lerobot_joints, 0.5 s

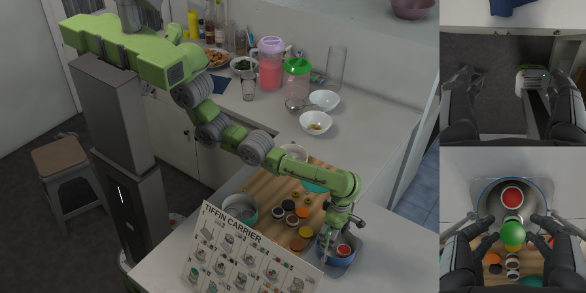R joints 85 29 48 20 139 120 -126, 128 -755 81, 0 1 -100, -100 1 0, 59, tips 19 -37 147, 18 37 146, -18 32 148, -18 -33 148. L joints 10 -26 93 50 69 -158 149, 459 264 151, 0 0 -100, 0 -100 0, 126, tips 18 74 147, 18 -74 147, -18 -74 147, -18 74 147. Torso joints 696. Base. Camera -746 -1049 1253, 56 50 -66, 64 -77 -5
{"right_j1.pos": 85.3, "right_j2.pos": 28.9, "right_j3.pos": 48.1, "right_j4.pos": 19.8, "right_j5.pos": 139.2, "right_j6.pos": 120.1, "right_j7.pos": -125.9, "right_grip.pos": 47, "right_thumb_x.pos": 18.7, "right_thumb_y.pos": -37.3, "right_thumb_z.pos": 146.5, "right_index_x.pos": 18.4, "right_index_y.pos": 37.3, "right_index_z.pos": 146.4, "right_middle_x.pos": -18.4, "right_middle_y.pos": 31.6, "right_middle_z.pos": 148.3, "right_ring_x.pos": -18.4, "right_ring_y.pos": -32.8, "right_ring_z.pos": 148.5, "left_j1.pos": 10.0, "left_j2.pos": -26.1, "left_j3.pos": 93.0, "left_j4.pos": 49.6, "left_j5.pos": 69.1, "left_j6.pos": -158.4, "left_j7.pos": 149.0, "left_grip.pos": 100, "left_thumb_x.pos": 18.4, "left_thumb_y.pos": 74.0, "left_thumb_z.pos": 146.6, "left_index_x.pos": 18.4, "left_index_y.pos": -74.1, "left_index_z.pos": 146.5, "left_middle_x.pos": -18.4, "left_middle_y.pos": -74.1, "left_middle_z.pos": 146.5, "left_ring_x.pos": -18.4, "left_ring_y.pos": 74.1, "left_ring_z.pos": 146.5, "t1.pos": 695.7, "forward.pos": 0.0, "left.pos": 0.0, "turn_left.pos": 0.0}

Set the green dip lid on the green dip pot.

{"right_j1.pos": 85.2, "right_j2.pos": 29.1, "right_j3.pos": 43.7, "right_j4.pos": 21.2, "right_j5.pos": 141.6, "right_j6.pos": 115.6, "right_j7.pos": -123.3, "right_grip.pos": 47, "right_thumb_x.pos": 18.7, "right_thumb_y.pos": -37.5, "right_thumb_z.pos": 146.5, "right_index_x.pos": 18.4, "right_index_y.pos": 37.8, "right_index_z.pos": 146.5, "right_middle_x.pos": -18.4, "right_middle_y.pos": 27.8, "right_middle_z.pos": 147.8, "right_ring_x.pos": -18.4, "right_ring_y.pos": -29.2, "right_ring_z.pos": 147.9, "left_j1.pos": 10.0, "left_j2.pos": -26.1, "left_j3.pos": 93.0, "left_j4.pos": 49.6, "left_j5.pos": 69.1, "left_j6.pos": -158.4, "left_j7.pos": 149.0, "left_grip.pos": 100, "left_thumb_x.pos": 18.4, "left_thumb_y.pos": 74.0, "left_thumb_z.pos": 146.6, "left_index_x.pos": 18.4, "left_index_y.pos": -74.1, "left_index_z.pos": 146.5, "left_middle_x.pos": -18.4, "left_middle_y.pos": -74.1, "left_middle_z.pos": 146.5, "left_ring_x.pos": -18.4, "left_ring_y.pos": 74.1, "left_ring_z.pos": 146.5, "t1.pos": 695.7, "forward.pos": 0.0, "left.pos": 0.1, "turn_left.pos": 0.0}
